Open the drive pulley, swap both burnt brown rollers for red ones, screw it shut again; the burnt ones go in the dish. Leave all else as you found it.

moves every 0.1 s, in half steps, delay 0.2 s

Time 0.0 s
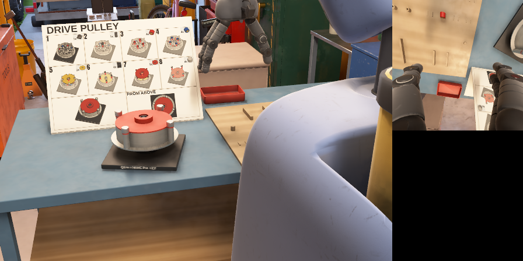C525 R525591550499600500405499470152t500408677i515590678m485590678e631504524

R500498497
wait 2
R497498497
Re499498507
hold
Re501496510
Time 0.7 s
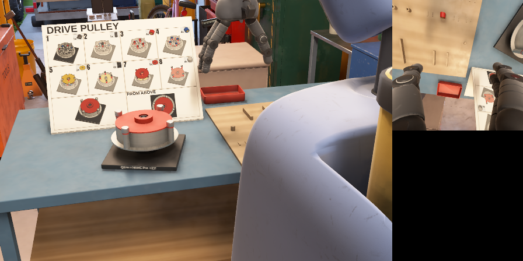C525 R525591550499600500405499470152t500408677i515590678m485590678e632504525

hold
Re501494510
R499500496e503494511
Re501490513
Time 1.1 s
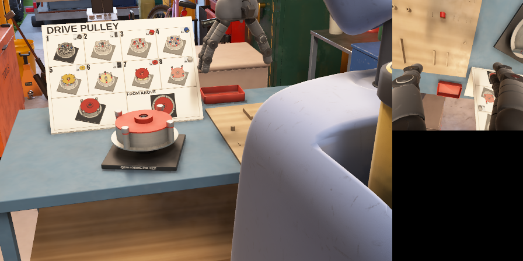C525 R525591550499600500405499470152t500408677i515590678m485590678e632502526

Re501492513
Re503492514
Re503490514
Re503488514
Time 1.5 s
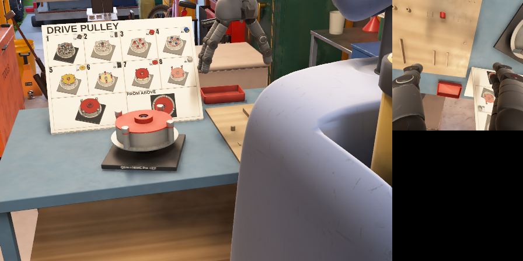C525 R525591550499600500405499470152t500408677i515590678m485590678e632500528

Re503488514
Re502488516
Re502488516
R500498497e502486516
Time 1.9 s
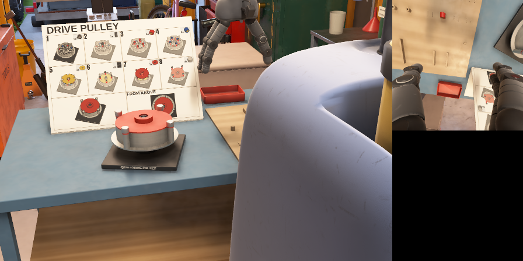C525 R525591550499600500405499470152t500408677i515590678m485590678e632496530

Re503486517
Re502484518
Re500484517
Re500484517
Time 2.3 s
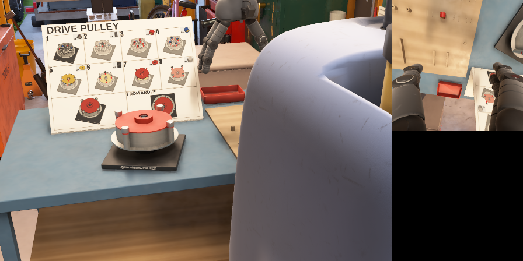C525 R525592550500600500405500470152t500408677i515590678m485590678e632493533

Re500486517
Re500484517
Re499484516
Re499484516
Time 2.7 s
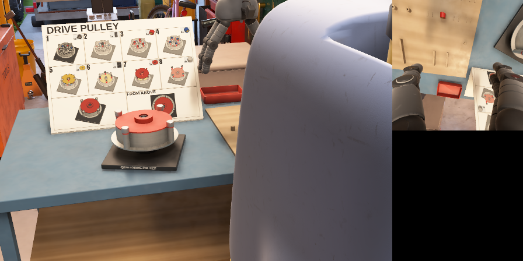C525 R525592550499600500405499470152t500408677i515590678m485590678e632488536

Re499486516
Re499486516
Re499486516
Re499484516
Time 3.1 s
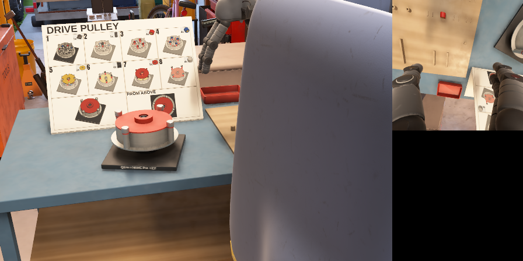C525 R525591550499600500404499470152t500408677i515590678m485590678e631484539

Re497484514
Re497486514
Re497486514
Re497486514
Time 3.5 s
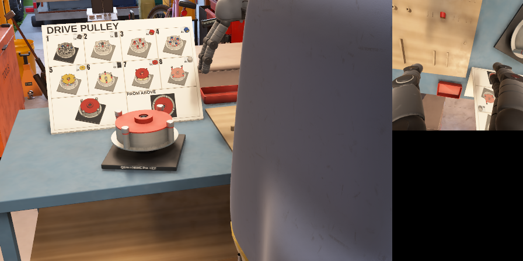C525 R525592550499600500404499470152t500408677i515590678m485590678e630480542

Re497486514
Re497486514
Re496484513
Re496486513
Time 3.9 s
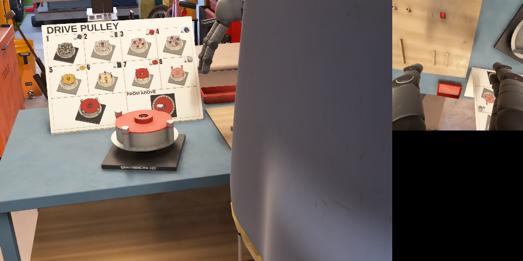C525 R525592550499600500404499470152t500408677i515590678m485590678e629476544

R500498497e496486513
Re496486513
Re496486513
R499496496e494486511
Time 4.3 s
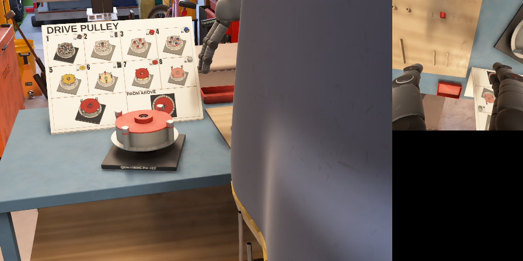C525 R525592550499600500404499470152t500408677i515590678m485590678e628472547

Re494486511
Re496486510
Re496488510
Re496490510
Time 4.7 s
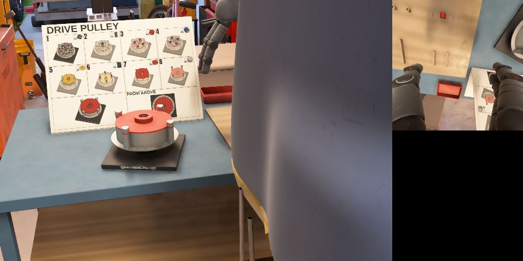C525 R525592550499600500404499470152t500408677i515590678m485590678e626468549

Re496490510
Re496490507
Re496492507
Re497494506
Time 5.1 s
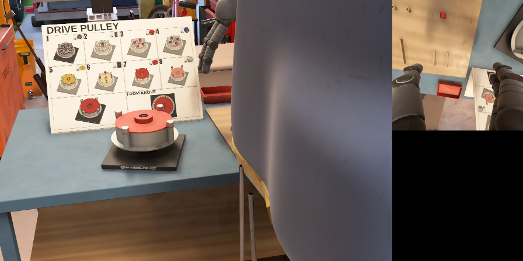C525 R525591550499600500404499470152t500408677i515590678m485590678e625464551

Re497494506
R499496496e497496506
Re499494504
Re499496504
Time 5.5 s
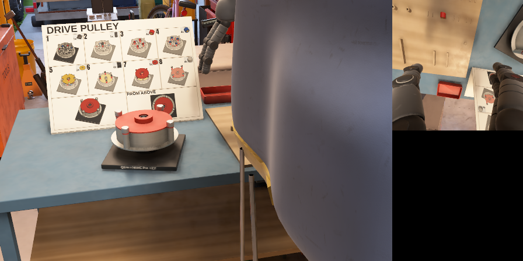C525 R525592550499600500404499470152t500408677i515590678m485590678e624462552

hold
Re500498503
hold
Re500498503
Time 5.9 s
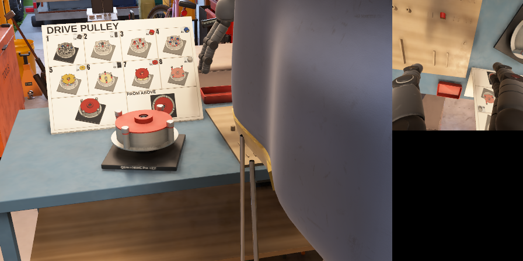C525 R525591550499600500404499470152t500408677i515590678m485590678e623460553

hold
hold
hold
R500496497
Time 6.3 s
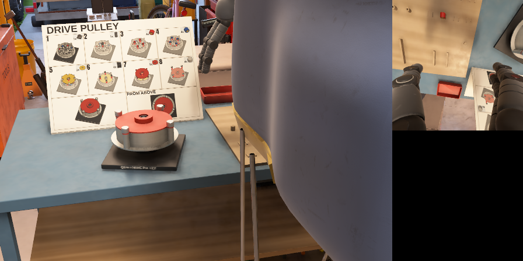C525 R525591550499600500404499471152t500408677i515590678m485590678e623459553

hold
hold
hold
E490506
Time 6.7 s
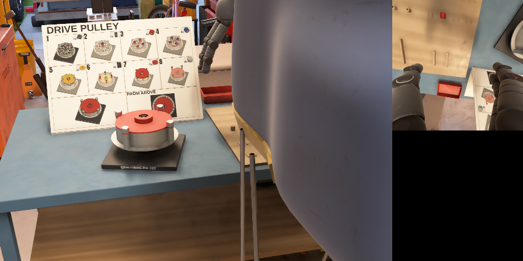C525 R525591550499600500404499471152t500408677i515590678m485590678e623460553

E465519
E432537
E404552
E393558
E403552
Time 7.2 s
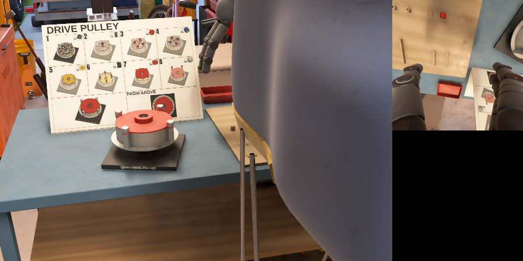C525 R525591550499600500404499471152t500408677i515590678m485590678e623460553

E432537
hold
hold
hold
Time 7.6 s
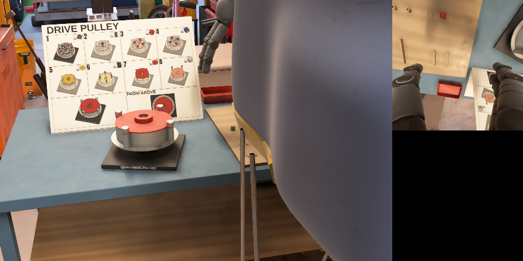C525 R525591550499600500404499471152t500408677i515590678m485590678e623459553

hold
hold
hold
R493496486500496500500t500501500i500499500m500499500
R487496473500492498500t500510500i500490500m500490500
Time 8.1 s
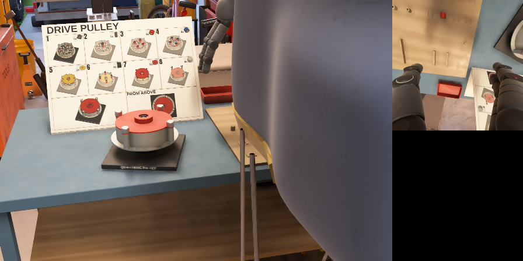C525 R525591550499600500404499471152t500408677i515590678m485590678e623459553

R475496450500488498500t500512500i500488500m500488500
R463496429500482500500t500511499i500489499m500489499
R447496408500474500500t500508499i500490499m500490499e437496499
R437494398500468500500t500507500i500489500m500489500e417492496
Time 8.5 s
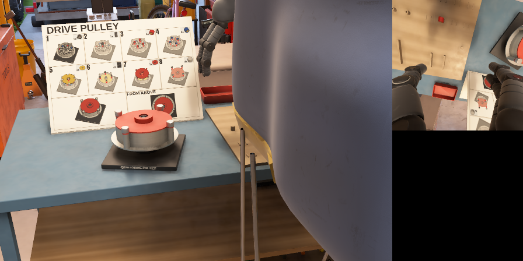C525 R523591545500600500406500466141t500417677i515581679m485581679e620459553

R425496395500466500500t500506500i500488500m500488500e404496493
R416498401500464500500t500506500i500488500m500488500e396502489
R405498414500464500500t500507500i500488500m500488500e389504484
R394500430500462500500t500508500i500488500m500488500e382504476
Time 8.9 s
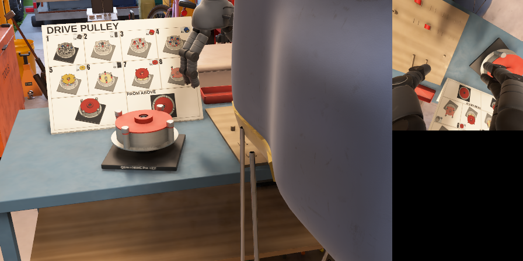C525 R508591522500600500418500443115t500428677i515565678m485565678e602457552

R385504454498462500500t500509500i500488500m500488500e384506470
R376504477498464500500t500509500i500488500m500488500e388508467
R374506499500468500500t500509500i500488500m500488500e397510465
R377506512502470502500t500509500i500488500m500488500e404510462
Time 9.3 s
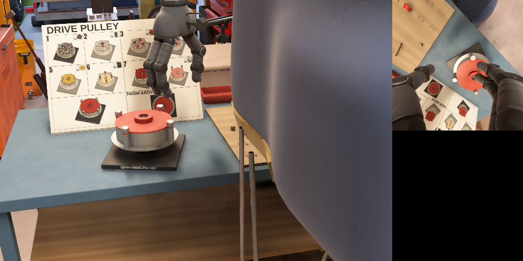C525 R485592510501600500436501423090t500438677i515551678m485551678e576457547

R393508515502474502500t500509500i500488500m500488500
R414508513502478502500t500511500i500488500m500488500
R443512511502486502500t500512500i500488500m500488500
R470512506502492502500t500512500i500488500m500488500
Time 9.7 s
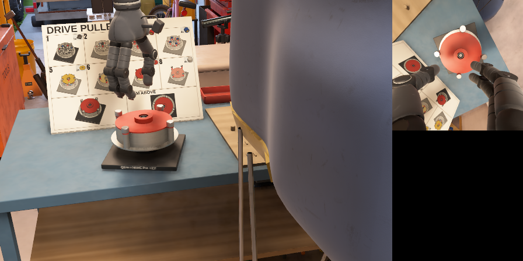C525 R460594512501600500454501411065t500449677i515536678m485536678e555459539

R489506502t500512500i500488500m500488500
R498500500t500512500i500488500m500488500
Rt500512500i500489500m500489500
Rt500513500i500494500m500494500
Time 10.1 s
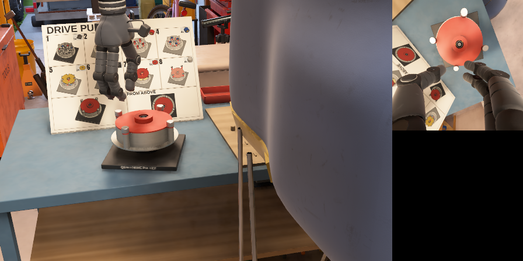C525 R454596514501600500459501409035t500464677i515522678m485522678e548461535

Rt500513500i500496500m500496500
Ri500499500m500499500
Rt500508497i500492497m500492497
Rt500503500i500499500m500499500
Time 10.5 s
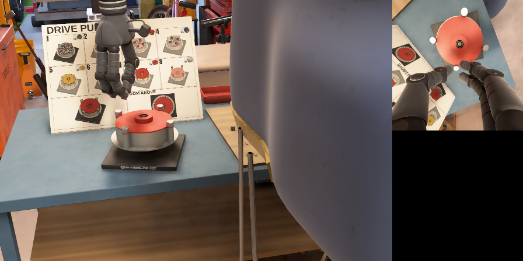C525 R454596514500600501459501409011t500480677i515514678m485514678e548461536

R501496496t500507498i500495498m500495498
Rt500514494i500491496m500491496
Rt500500501i500503501m500503501
hold
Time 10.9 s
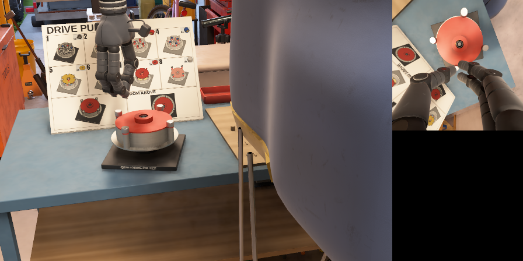C525 R454596514500600501459501409000t500488675i515509677m485509677e548461536

hold
hold
R498498498500512500500
R498498500500526500500
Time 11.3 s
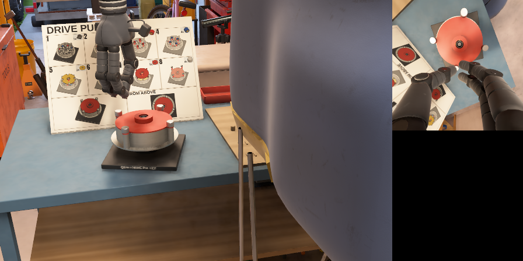C525 R454596514500600501459501409003t500487676i515512678m485512678e549461536

R500498502500550500500e506524509
R499498506500574500500
R496498507500592500500e509540514
R498502508502600500500e509546514
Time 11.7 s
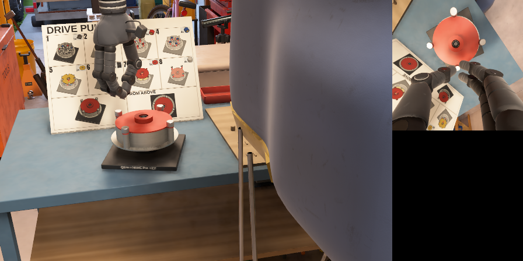C525 R454596514500600500442500419004t500486677i515513678m485513678e549464537

R497502505502604500500e508544512
R497506505502604500500
R496506507502604500500
R498510508500604498500e506550509
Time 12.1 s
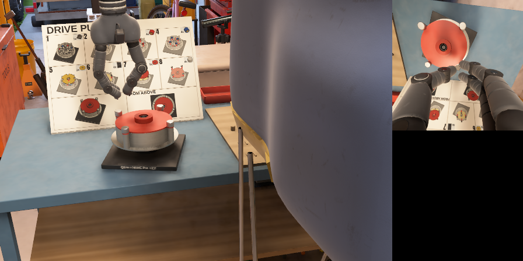C525 R453596516500600500401500487004t500486677i515513678m485513678e552472540

R497512505500598500500e496510499
R495512505502588500500e484472489
R497510504502566500500e489478492
R498506502502542500500
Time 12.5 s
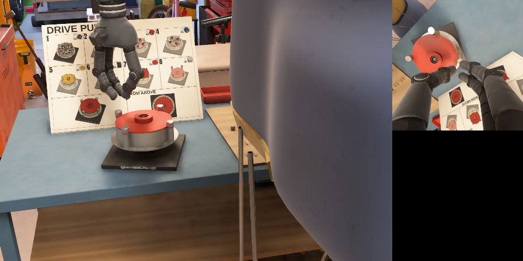C525 R453599518500600500418500557004t500486677i515513678m485513678e552480541

R500504500500522500500
hold
hold
hold
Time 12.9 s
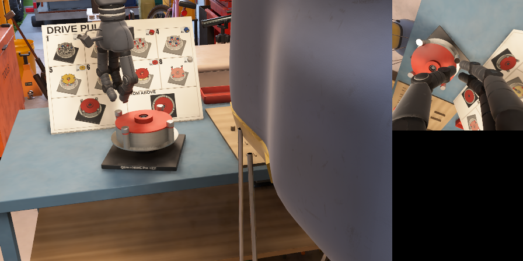C525 R453600519500600500437500577004t500486677i515513678m485513678e551478540

R496504491
R492510488502502500500
R487520483
R484524480500502500500
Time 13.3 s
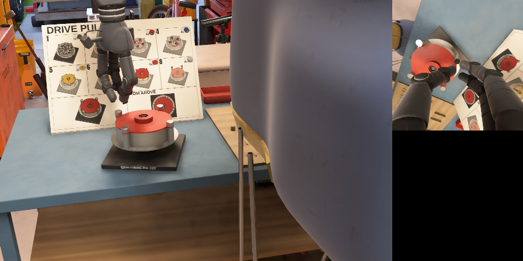C525 R452601519500600500437500577004t500486677i515513678m485513678e551478540

R487524485500502500500
R493516493
R499508496
hold
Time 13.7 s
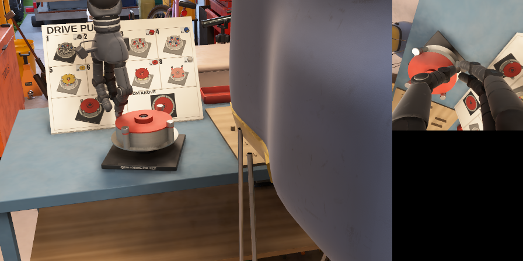C525 R449606516501600500438500578004t500486677i515513678m485513678e547482539

hold
hold
hold
R500500498500498500500i500495500m500495500
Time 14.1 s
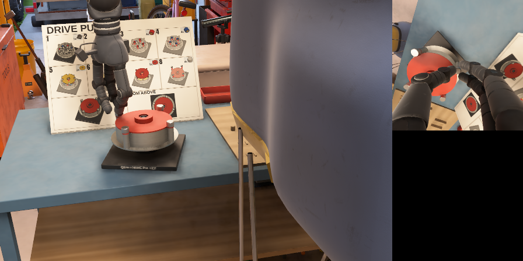C525 R449607516500600500438500578004t500486677i515513678m485513678e547483538

R500500498500496500500
R500498498500494500500i500495500m500499500
R501498496500490500500t500506498i500498498m500497498
R501500496500478500500e496490497
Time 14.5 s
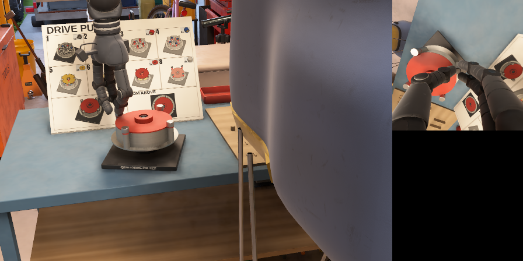C525 R449607516500600500436500577002t500486677i515509678m485511679e547483539

R501500496500460500500t500506498i500499499m500495498
R503498496500434500500
R503498496498410500500i500498500e490464490
R503500496498398500500t500504498m500494498
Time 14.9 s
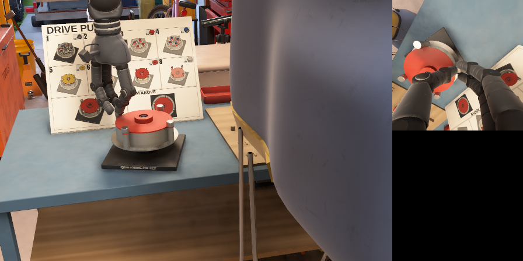C525 R450607516500600501421500561000t500489676i515507677m485511678e546480538

R503500495500394500500t500505498i500498499m500494498e487456485
R505500497500394500500i500498499e485454483
R505500497498392500500t500505498i500497499m500493497
R504500499498392500500t500505498i500497499m500492497e482454478
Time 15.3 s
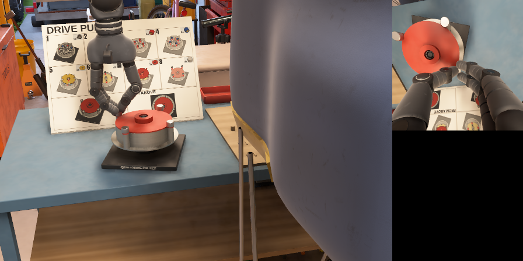C525 R451607515500600501400500491000t500491675i515506676m485510678e544471535

R504500499498394500500t500506498
R504498499500394500500i500496498m500491496e479454473
R504500501500392500500t500507497
R504500501498392500500t500507497i500495498m500490496e478456469
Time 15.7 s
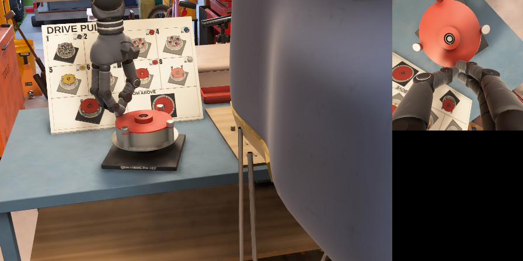C525 R451607516500600500429500430000t500492674i515505676m485510678e541460531

R504500503498392500500t500508496
R502498502500392500500t500509496i500494498m500489495e469456459
R502498502500392500500
R502498502500390498500t500510495i500494497m500488494
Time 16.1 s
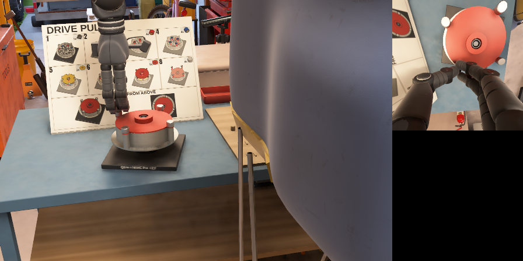C525 R451607517500600500510500401000t500492674i515504676m485510678e536450524

R499498504500388498500e463464450
R499498504500388498500
R499498504500392500500
R499498504500396500500e474486466
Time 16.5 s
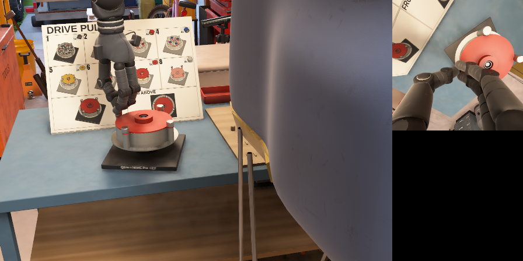C525 R451607517500600500580500440000t500493674i515504676m485510678e529441514

R497498504500400500500e485498483
R498498502500402498500e493506496
R498498502502402500500e497508504
R498498502502402500500e499508504
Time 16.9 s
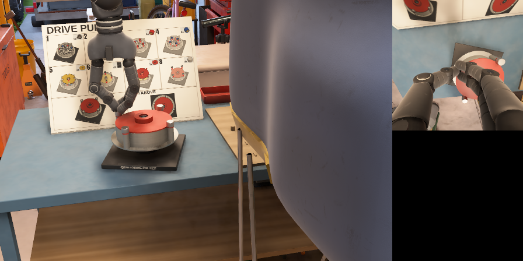C525 R450607517500600499599500511000t500493674i515504676m485510678e524436507

R498498502500402500500e499508504
R496498501500402500500e499508504
R496498501500402500500e497508504
R496498499502404500500t500511495i500494497m500487494e498508502
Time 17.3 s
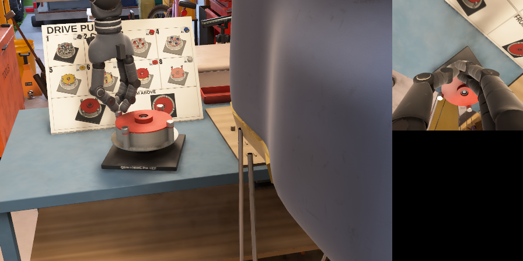C525 R450607517500600499567500574000t500492674i515504676m485510678e524437507

R496498499502404500500e498508502
R496498497502402500500e500506502
R496498499500422500500e499506504
R498498500500462500500
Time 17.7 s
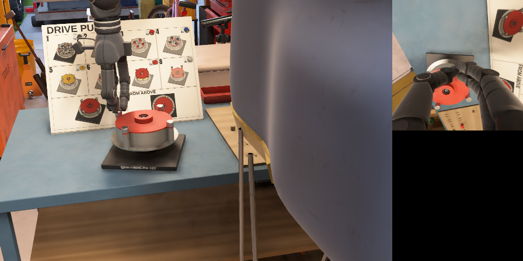C525 R450607516500600500501500600000t500492675i515503676m485510678e524437507

hold
R498498502502500500500
hold
hold
